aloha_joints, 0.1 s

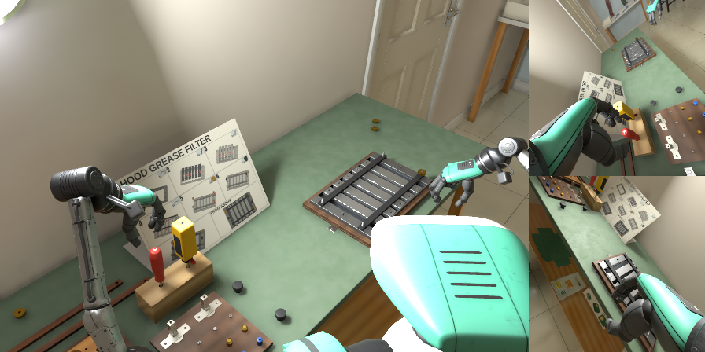R joints 43 86 -16 98 113 -79 -41, 469 -402 153, 0 -2 -100, 63 78 -1, 37, tips 15 21 124, 24 73 126, 7 73 125, -10 40 66, -21 39 60. L joints 97 68 -37 80 103 -109 -30, 469 404 318, 0 0 -100, -63 78 0, 38, tips 15 -21 124, 24 -74 126, 6 -74 125, -10 -40 66, -21 -39 60. Torso joints 194. Base. Camera -229 427 991, 73 -29 -62, -36 -93 1
[1.694, 1.184, -0.641, 1.396, 1.802, -1.897, -0.527, 0.40, 0.015, -0.021, 0.124, 0.024, -0.074, 0.126, 0.006, -0.074, 0.125, -0.010, -0.040, 0.066, -0.021, -0.039, 0.060, 0.758, 1.507, -0.271, 1.709, 1.966, -1.384, -0.711, 0.38, 0.015, 0.021, 0.124, 0.024, 0.073, 0.126, 0.007, 0.073, 0.125, -0.010, 0.040, 0.066, -0.021, 0.039, 0.060, 0.194, 0.000, 0.000, 0.000]

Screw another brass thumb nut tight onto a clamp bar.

[1.694, 1.184, -0.641, 1.397, 1.802, -1.897, -0.526, 0.40, 0.015, -0.020, 0.124, 0.024, -0.074, 0.125, 0.006, -0.074, 0.125, -0.010, -0.040, 0.066, -0.021, -0.039, 0.059, 0.758, 1.507, -0.271, 1.708, 1.967, -1.384, -0.712, 0.38, 0.015, 0.021, 0.124, 0.024, 0.073, 0.126, 0.007, 0.073, 0.125, -0.010, 0.040, 0.066, -0.022, 0.039, 0.059, 0.194, -0.015, 0.039, -0.016]
